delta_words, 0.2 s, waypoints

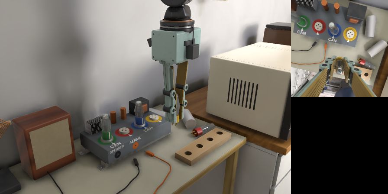R 81 345 724, 0 100 -1, 65 0 76, 25. Base. Camera 469, 0 38 93, 100 1 0

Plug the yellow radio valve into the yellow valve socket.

R left 41 up 1 away 59 ccw 16 close 7 B500500500
